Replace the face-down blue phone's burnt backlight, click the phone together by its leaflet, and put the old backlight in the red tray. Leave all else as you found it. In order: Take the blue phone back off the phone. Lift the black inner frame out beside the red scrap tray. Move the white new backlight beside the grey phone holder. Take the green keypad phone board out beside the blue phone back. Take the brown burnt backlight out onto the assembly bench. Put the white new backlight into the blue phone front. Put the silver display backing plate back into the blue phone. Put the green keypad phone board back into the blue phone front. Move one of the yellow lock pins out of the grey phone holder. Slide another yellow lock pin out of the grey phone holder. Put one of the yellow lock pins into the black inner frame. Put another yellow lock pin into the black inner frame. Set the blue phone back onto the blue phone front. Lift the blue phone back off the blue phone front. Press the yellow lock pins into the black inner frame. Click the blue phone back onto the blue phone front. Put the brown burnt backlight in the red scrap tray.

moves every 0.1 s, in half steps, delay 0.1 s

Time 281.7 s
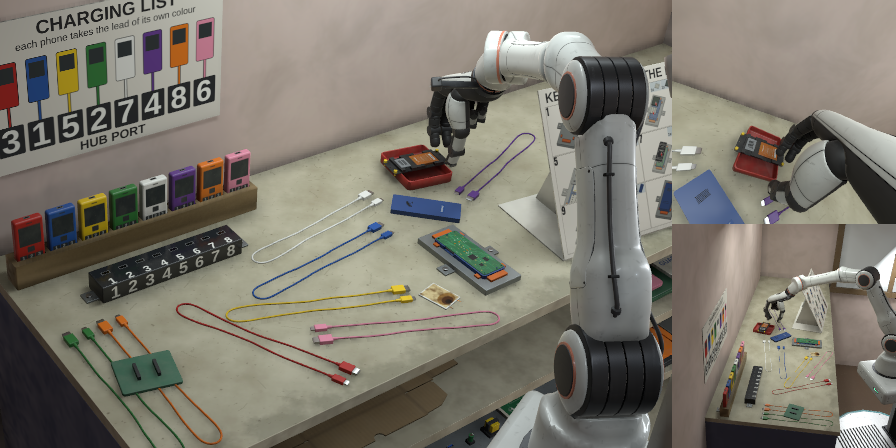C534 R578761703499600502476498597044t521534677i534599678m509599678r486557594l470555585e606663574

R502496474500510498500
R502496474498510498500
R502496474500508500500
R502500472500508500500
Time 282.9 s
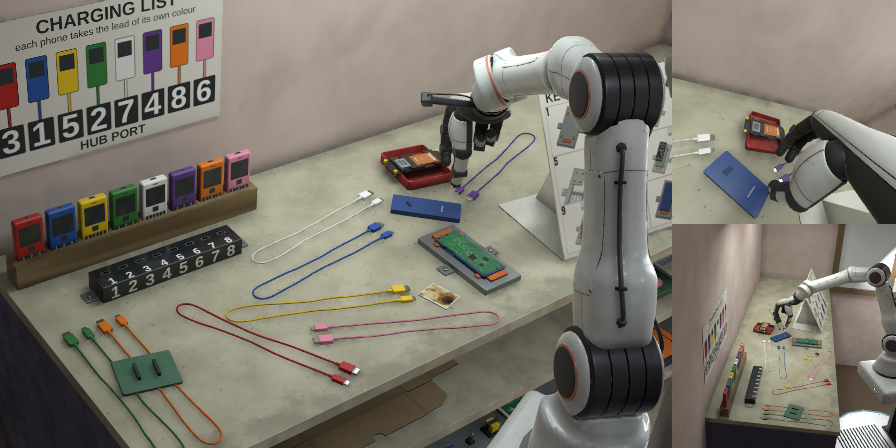C534 R581762688500600502497498600044t521534677i534599678m509599678r486557594l470555585e606655561

R506504475500510500500
R508506475500508498500
R508506475500508498500
R506506475498510500500
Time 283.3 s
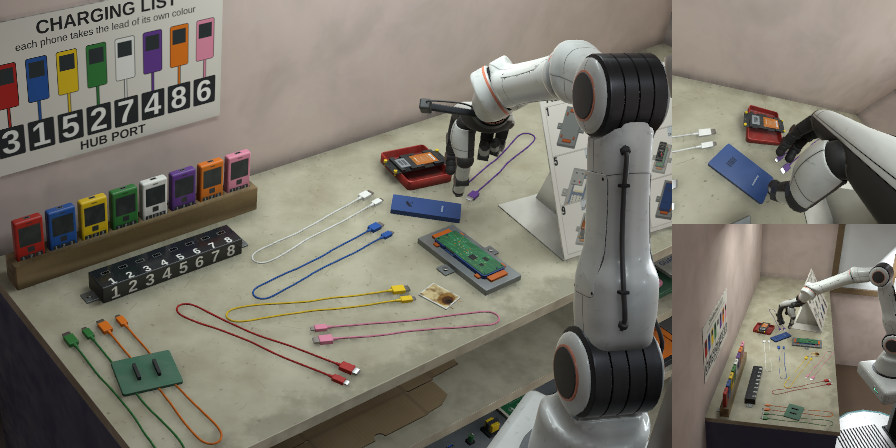C534 R582763683500600502504498600044t521534677i534599678m509599678r486557594l470555585e606653558

R506508477498510500500
R505512482500508500500
R503516486
R501512492
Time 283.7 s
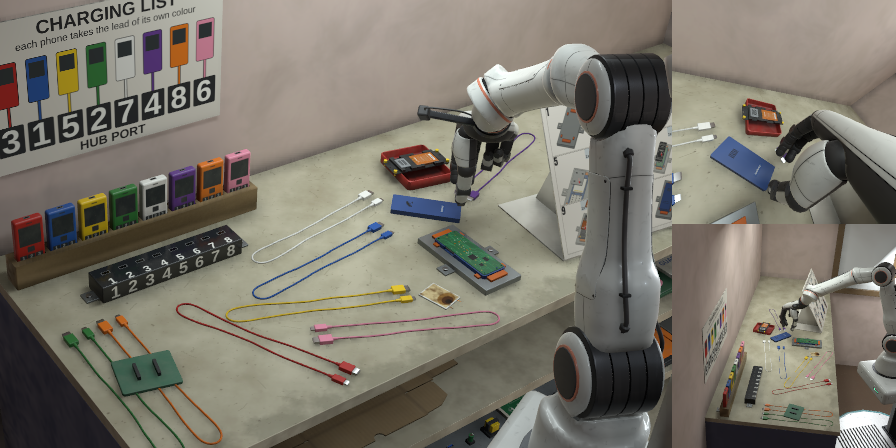C534 R584766678500600502511498599044t521534677i534599678m509599678r486557594l470555585e606652555

hold
hold
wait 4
R500500500
hold
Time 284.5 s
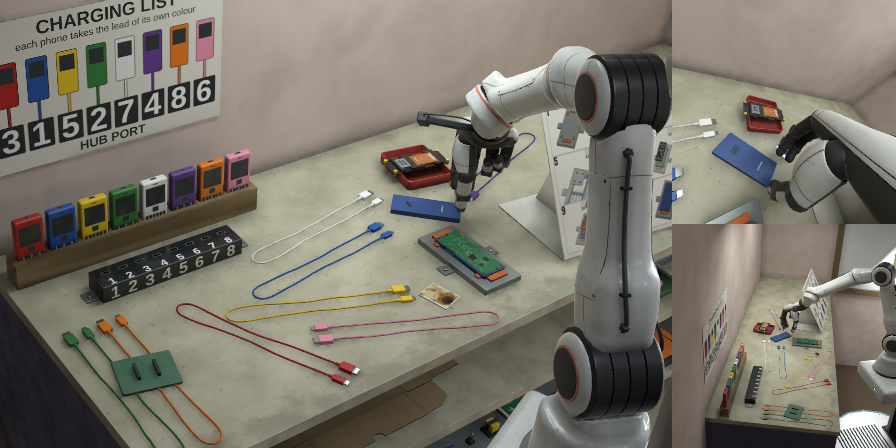C534 R584767677500600502511498599044t521534677i534599678m509599678r486557594l470555585e606652555

hold
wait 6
R504498494
R505498492
R504498494
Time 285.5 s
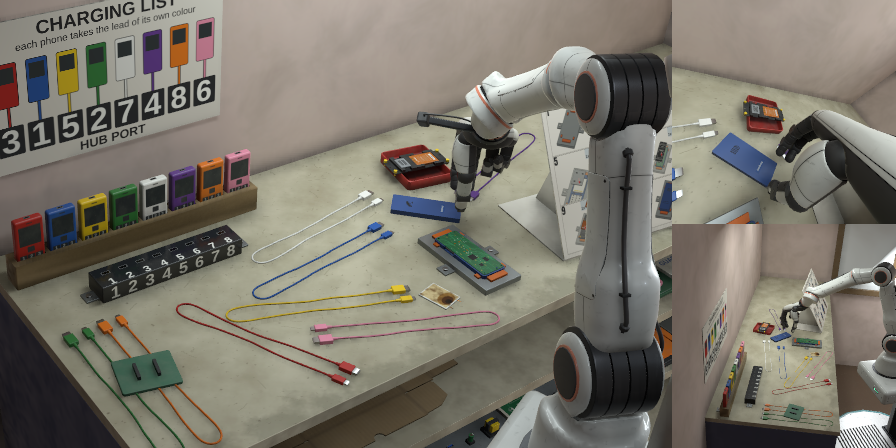C534 R584768677500600502511498599044t521534677i534599678m509599678r486557594l470555585e606652555

hold
hold
hold
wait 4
R484502501
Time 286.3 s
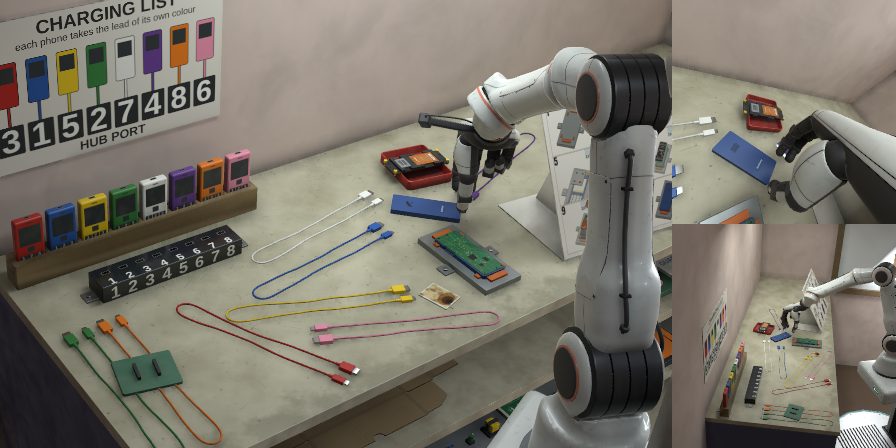C534 R584768677500600502511498599044t521534677i534599678m509599678r486557594l470555585e606652555

R466504504
R448508506
R440512508
R446518508
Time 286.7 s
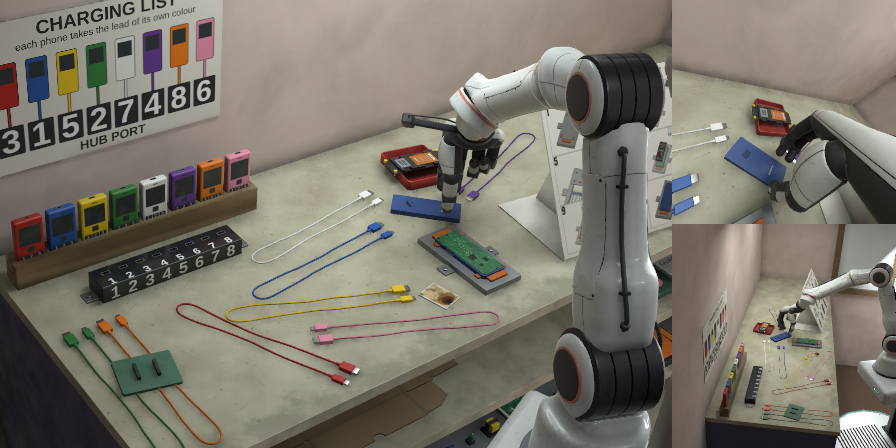C534 R576769678500600502511498599044t521534677i534599678m509599678r486557594l470555585e604653557

R460526505500500500500
R478524502
R492520499
R500510498
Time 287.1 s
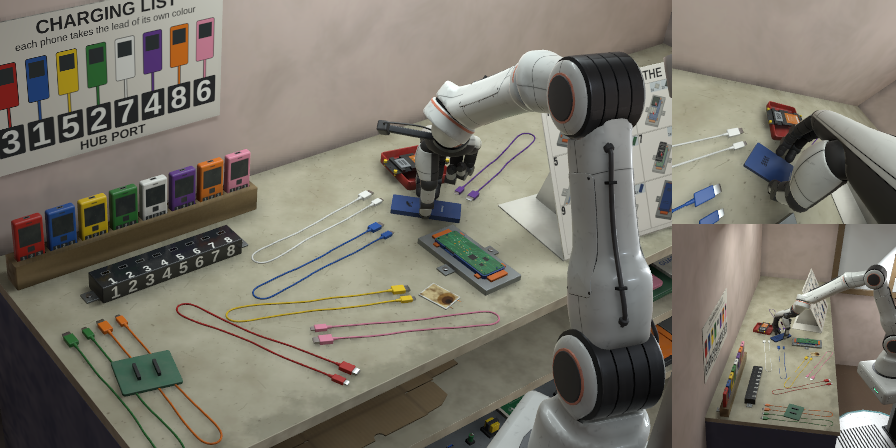C534 R568774679500600501512499599044t521534677i534599678m509599678r486557594l470555585e600656562

R502504498
hold
Rm501501501
Rt500504499i500498499m501500500
R502498498t500508499i500496500m500498500r500500497l501500498
R502494498i500497500m499497499r500500496l501501496
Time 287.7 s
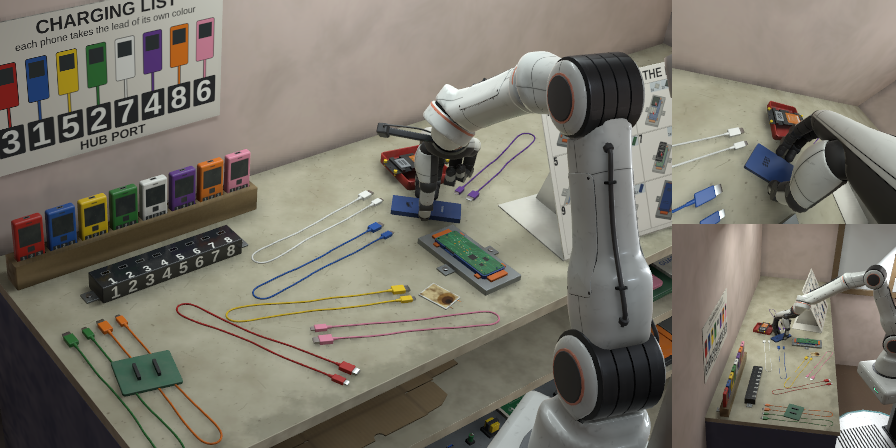C534 R568775679500600502511498599044t521534677i534599678m509600678r486557594l470555585e600656562

Rt501506499r500500496
Rt501505499i500497499m500497499r500501497l500501497
Rt500505499i500497499m500498500r500501497
Rt500505499i499497499m500497499r500501497l500500498
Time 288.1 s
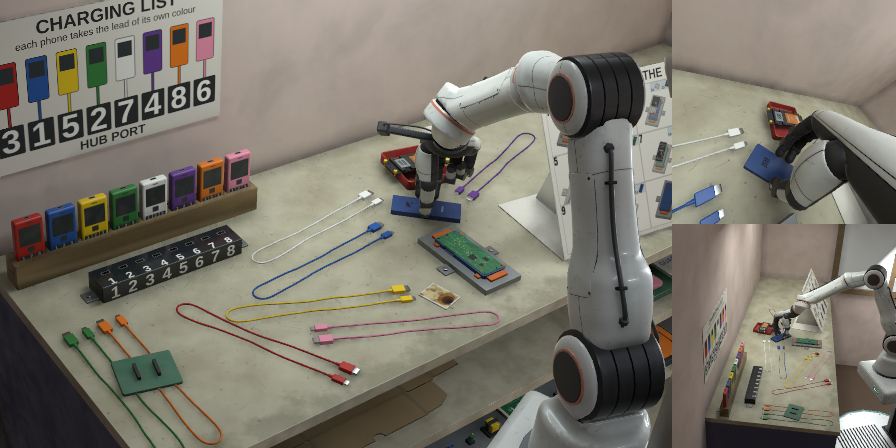C534 R568774679500600502511498599036t522540676i534596678m509597677r486557590l470557581e600656562

Rt500505499i499497499r500501497l500500498
Rt500504499m500497499r500501497l500500498
Rt501505499i500498500m500496499l501501498
Rt501506499i500498500r499501498l501501498
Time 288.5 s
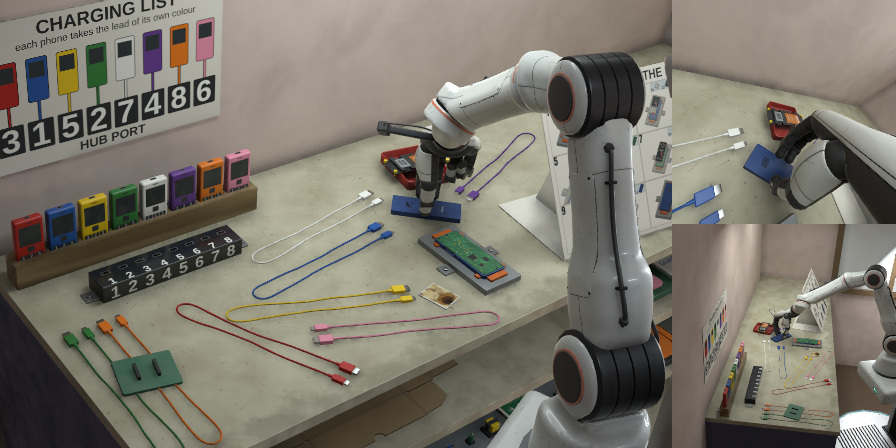C534 R568774679500600501512499599032t522542675i533593677m509597677r486559585l469557578e600656562

Rt501507499i500497500m500495499r499501498
Rt501508498r499501498l500501498
R500498498t501509497i500497499m500494498r500501498
R500488498t501510497i500496499r500501498l500500498
R500476502500498500500t501511497m500493498r500501498l500500498
R501466514500492500500i499496499r500501498
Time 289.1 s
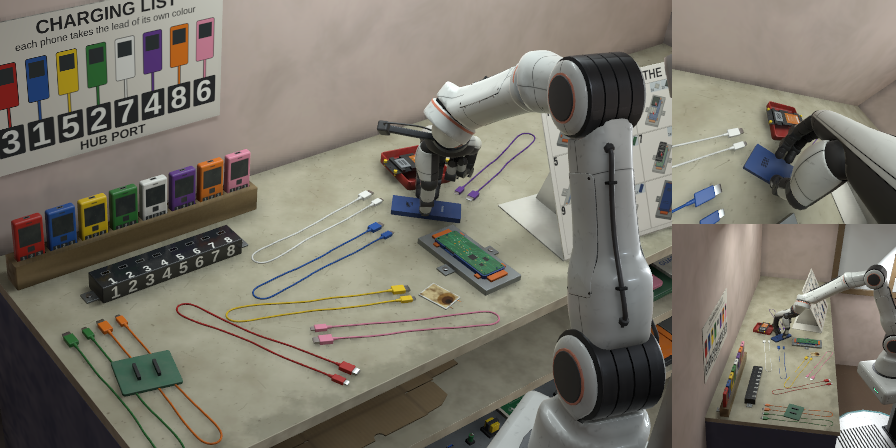C534 R568774679500600501512499599031t521542675i533593677m509597677r486560582l469559575e600656561

R502464528500486500500r500501498
R501470544500478500500
R500480554500470500500
R500486560502468502500
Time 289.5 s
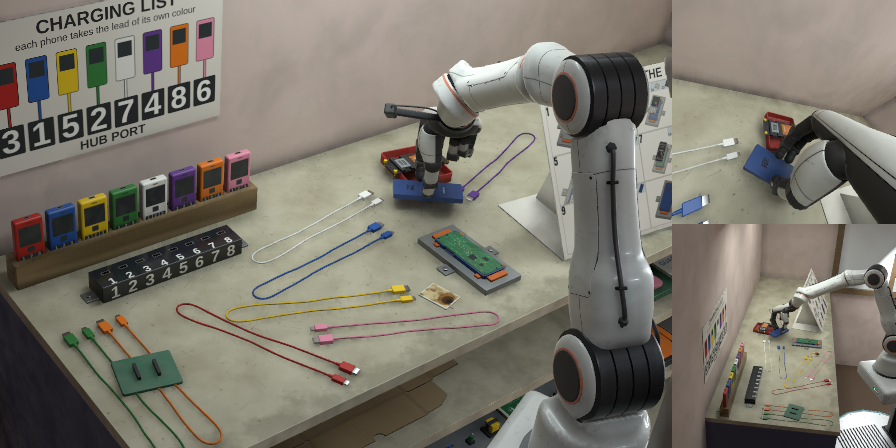C534 R568767685500600501501499600031t521543675i533593677m509597678r486561580l469559573e601656563

R501490564502468502500
R503494564502468502500
R503498566502468502500
R501500562502470504500
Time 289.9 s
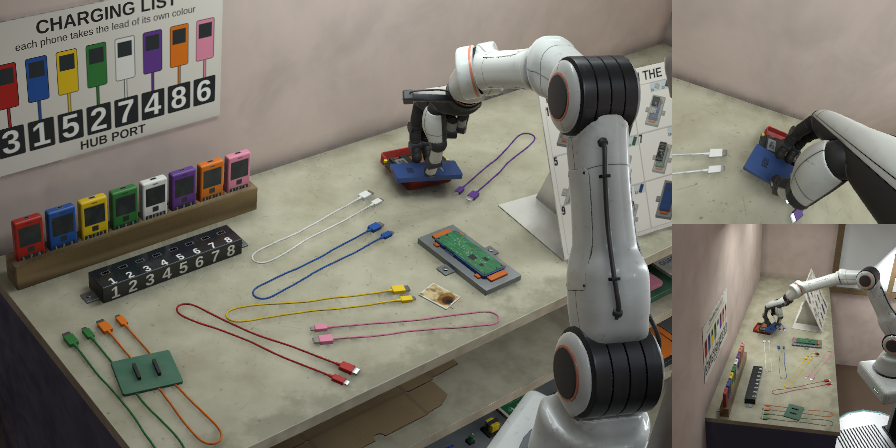C534 R569765699501600501476500597031t521543675i533593677m509597678r486561580l469559573e602663574

R500502558502470504500
R501502546502476504500
R500502530502484504500
R501498516504492502500
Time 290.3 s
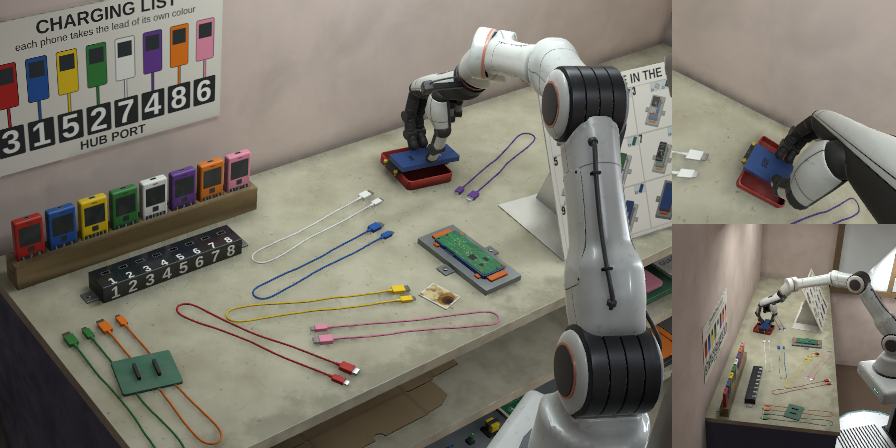C534 R569766712500600500456500590031t521543675i533593677m509597678r486561580l469559573e604672586

R500498504
hold
hold
hold
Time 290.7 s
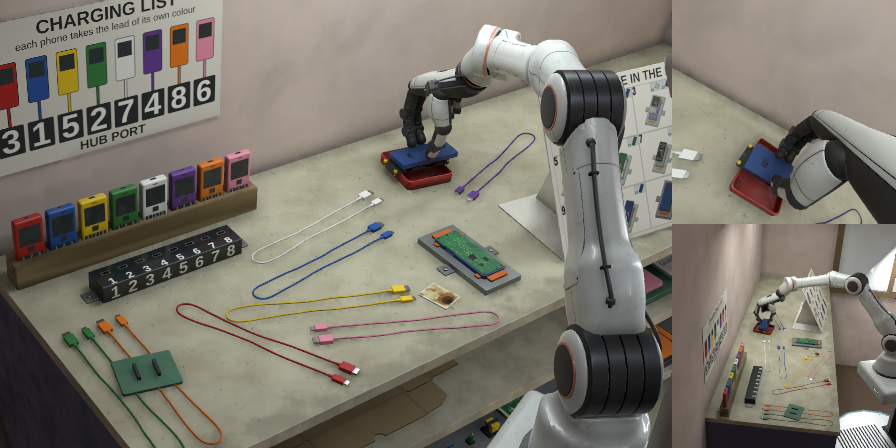C534 R568766714499600502452498588031t521543675i533593677m509597678r486561580l469559573e604674588

hold
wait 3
R494496494
R485496491498500500500
R485500491
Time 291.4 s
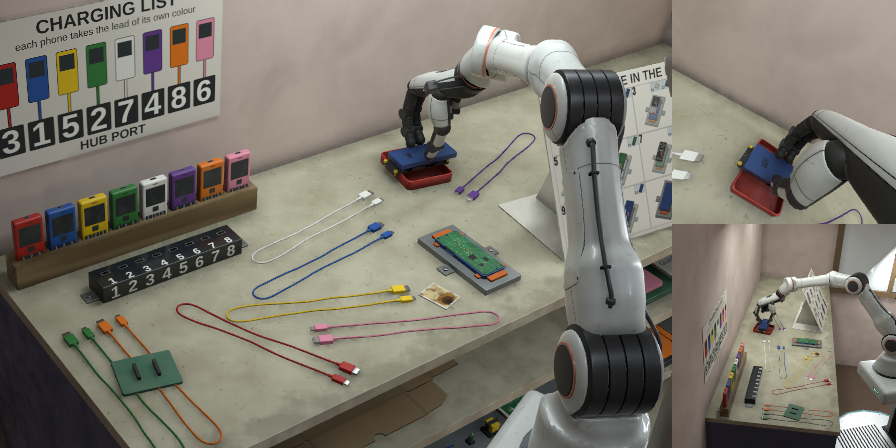C534 R567766713499600502453498588031t521543675i533593677m509597678r486561580l469559573e604674587

R489504493
R494504496
hold
R500500496
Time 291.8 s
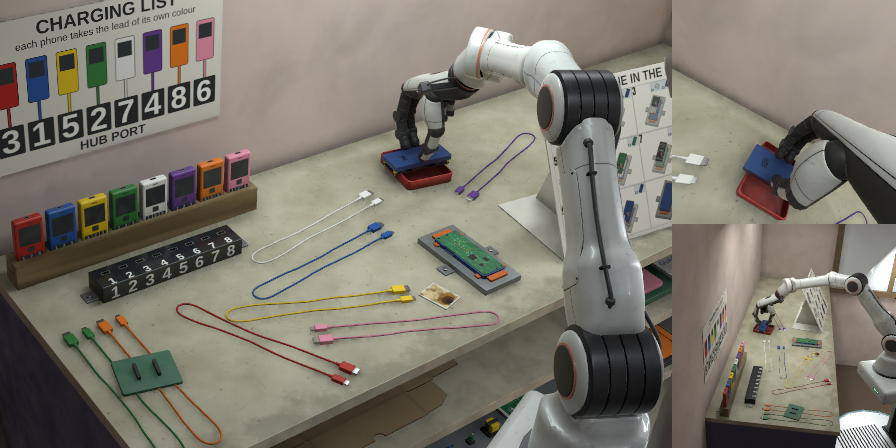C534 R565767713499600501453499588031t521543675i533593677m509597678r486561580l469559573e603674587

hold
R500500494
R502502494
R504502496
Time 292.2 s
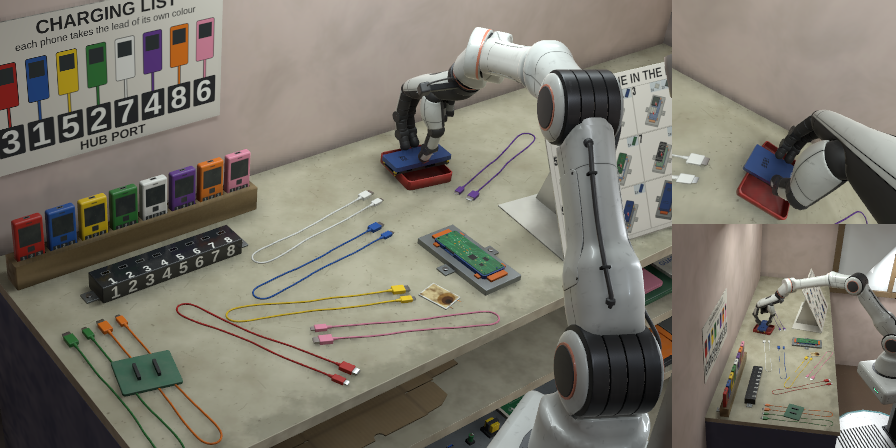C534 R565767712499600501453499588031t521543675i533593677m509597678r486561580l469559573e603674587

R504504498
R502504500
R502506500
R500508500
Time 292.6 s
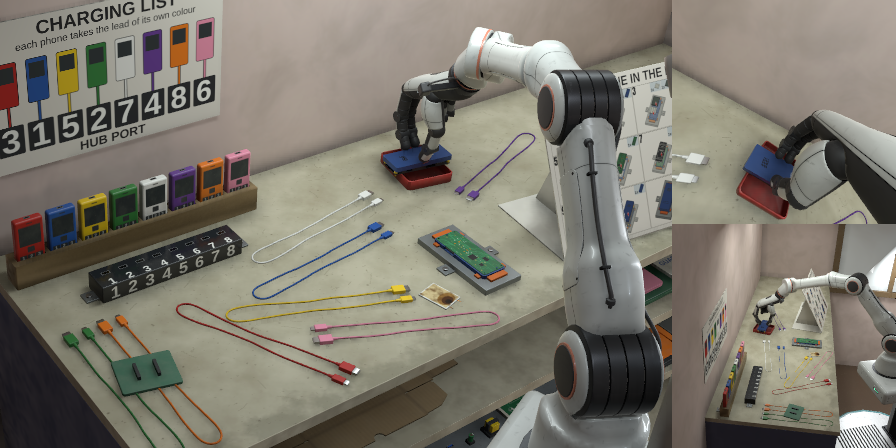C534 R565767712499600501453499588031t521543675i533593677m509597678r486561580l469559573e603674587

hold
R500510498
R500514496
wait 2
R500512496500500502500
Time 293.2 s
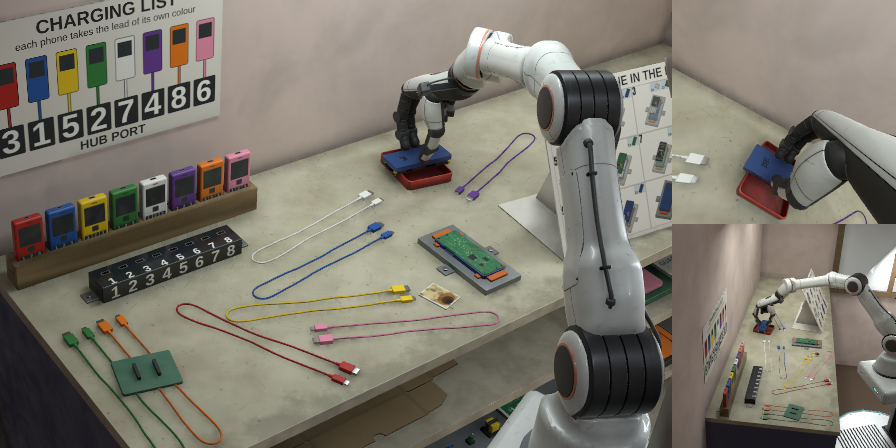C534 R565767712500600501453499588031t521543675i533593677m509597678r486561580l469559573e603674587

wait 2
R500508498
R500502498
R500498496
R500492496
R500490498
R502488498
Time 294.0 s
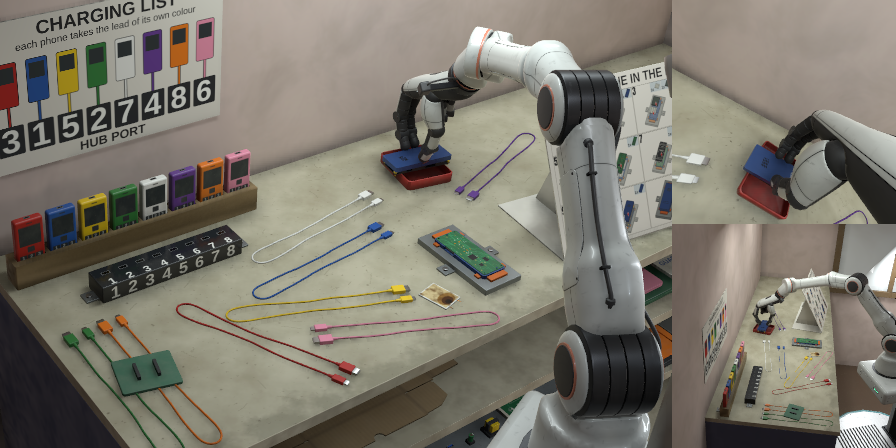C534 R565767712499600500453499588031t521543675i533593677m509597678r486561580l469559573e603674587

R502492498
R502494498
R504496500
R508496501
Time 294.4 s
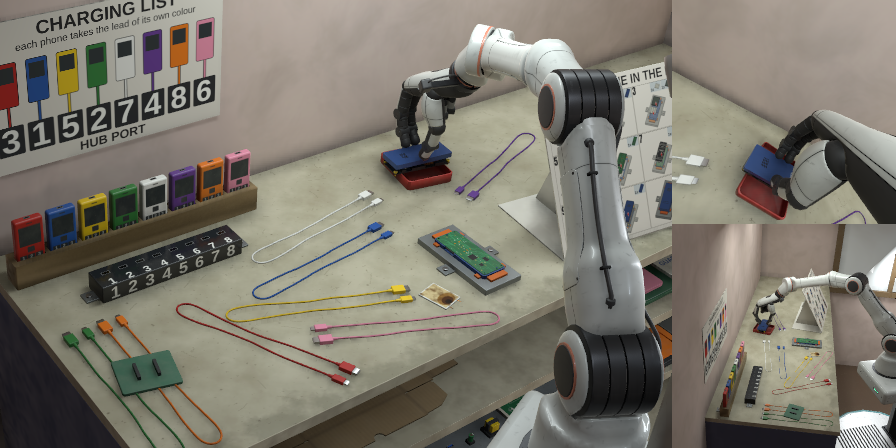C534 R565766712499600501453499588031t521543675i533593677m509597678r486561580l469559573e603674587

R512498503
R512498505
R510498503
R508496501
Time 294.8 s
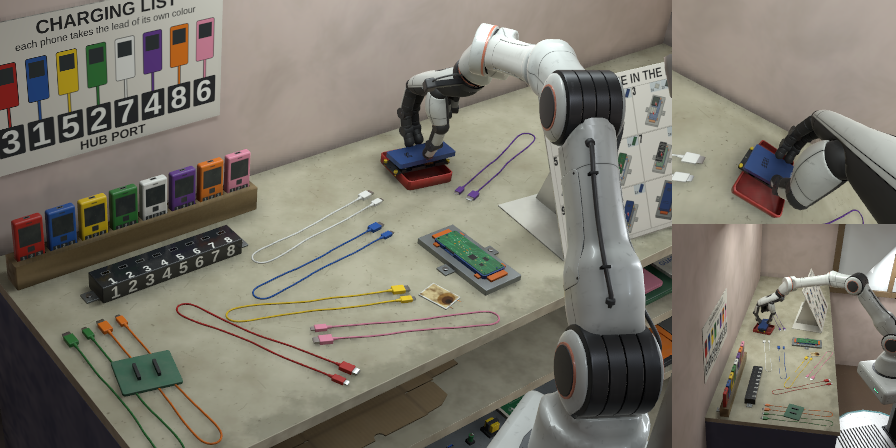C534 R567766714499600501453499588031t521543675i533593677m509597678r486561580l469559573e604675588

hold
hold
hold
hold
hold
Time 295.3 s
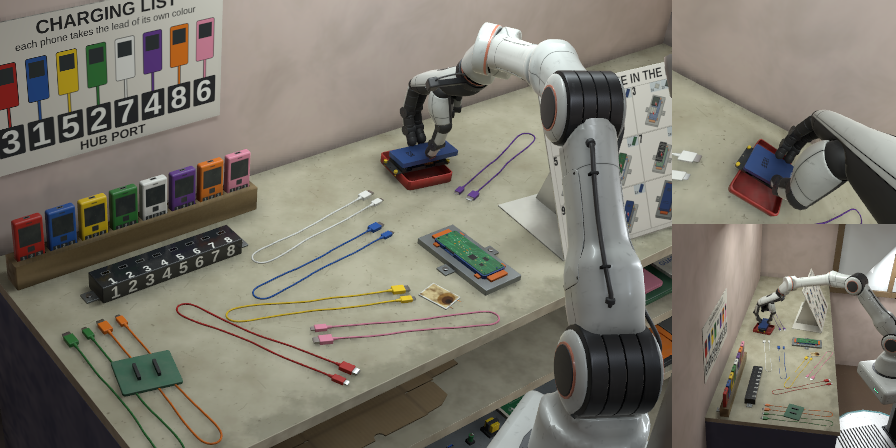C534 R568766714499600501453499588031t521543675i533593677m509597678r486561580l469559573e604675588

R500496496
hold
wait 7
R493498492500502500500
R485500487500504500500
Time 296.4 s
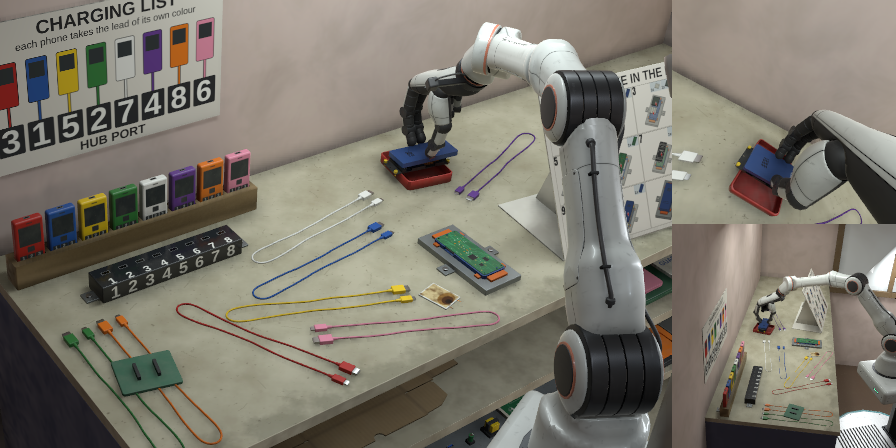C534 R568766714499600501453499588031t521543675i533593677m509597678r486561580l469559573e604675588

R485504487500504500500
R491506491
R496504496
R496502498
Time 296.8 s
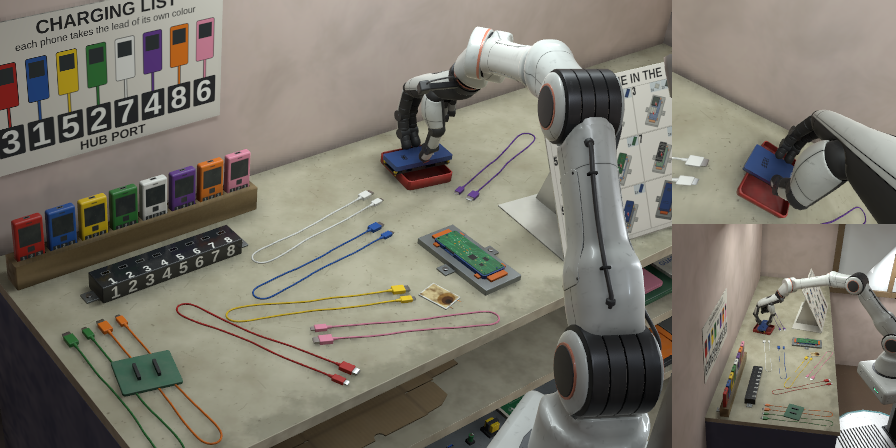C534 R565767712499600500455499589031t521543675i533593677m509597678r486561580l469559573e603674587

hold
R500500496502502500500
R502500494
hold
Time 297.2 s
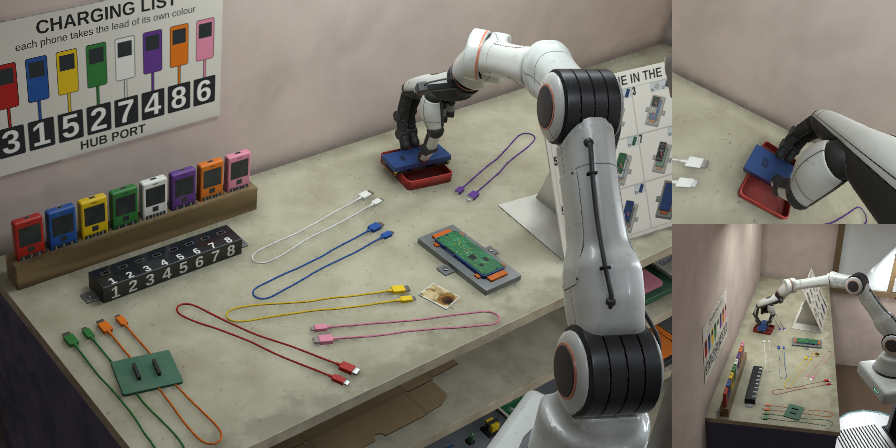C534 R565767712499600501456498590031t521543675i533593677m509597678r486561580l469559573e603674587

R504502496
hold
R502498500
R500498502
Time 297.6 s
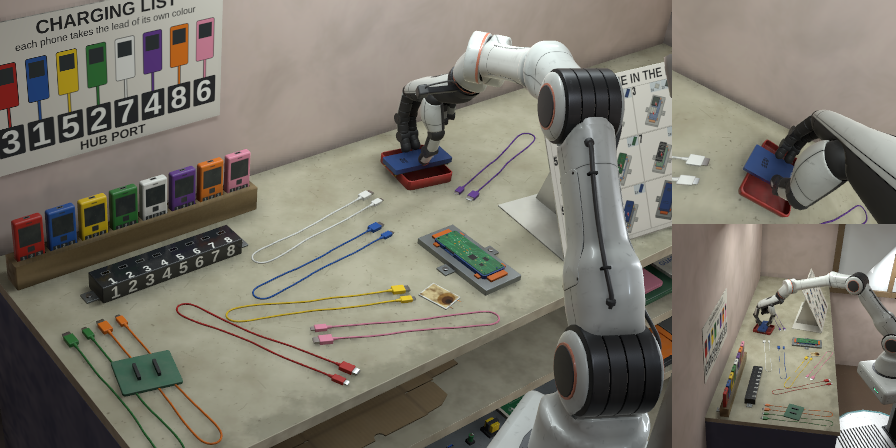C534 R566768712499600501456499590031t521543675i533593677m509597678r486561580l469559573e603673586

R498500500
R498500498
R500502496
R502504494
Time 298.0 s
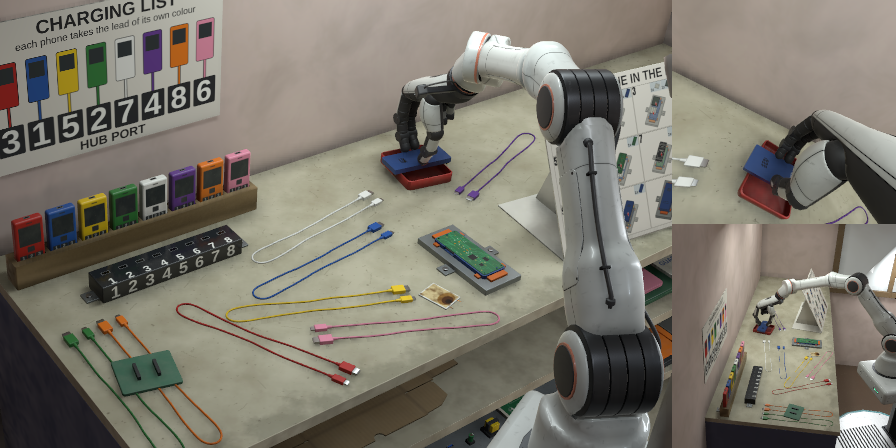C534 R565769712499600501456499590031t521543675i533593677m509597678r486561580l469559573e603674587

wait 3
R500504498
R500508498
R500512496
R500518496
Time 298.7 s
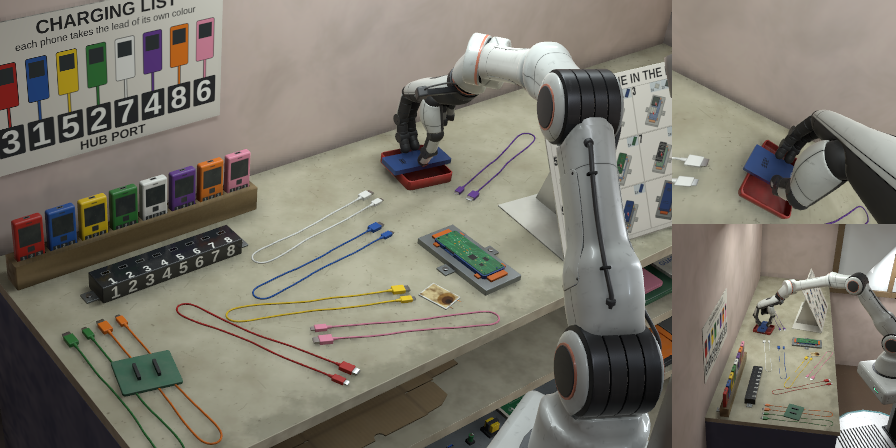C534 R565769712499600502456498590031t521542675i533592677m509597678r486561580l469559573e603674587

R502524496
R502528496
R502534496
R500540496
R500546496
